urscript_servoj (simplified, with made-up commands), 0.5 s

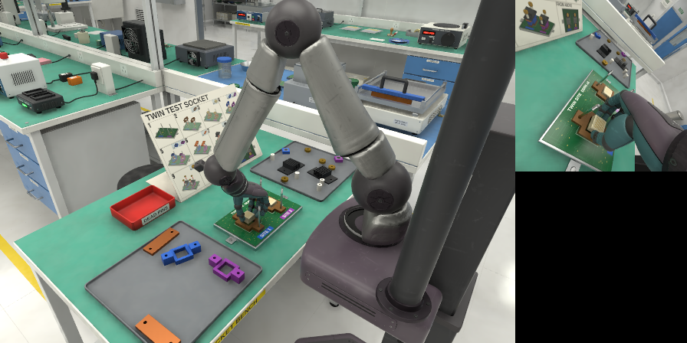R joints -20 35 1 119 -46 52 148, 403 14 51, -2 0 -100, 0 -100 0, 26, tips 15 26 125, 21 66 126, 4 66 126, -12 59 122, -28 61 109. Torso joints 674. Base. Camera -96 616 680, 52 -67 -53, -79 -62 1
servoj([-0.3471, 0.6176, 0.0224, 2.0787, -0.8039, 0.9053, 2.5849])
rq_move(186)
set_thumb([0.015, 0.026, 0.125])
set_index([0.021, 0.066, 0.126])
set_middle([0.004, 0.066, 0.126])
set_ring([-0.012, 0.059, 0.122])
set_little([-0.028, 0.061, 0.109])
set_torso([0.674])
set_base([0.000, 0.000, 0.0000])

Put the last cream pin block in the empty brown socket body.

servoj([-0.3471, 0.6511, 0.0169, 2.0717, -0.8118, 0.8858, 2.5893])
rq_move(224)
set_thumb([0.015, 0.028, 0.124])
set_index([0.021, 0.064, 0.125])
set_middle([0.004, 0.064, 0.125])
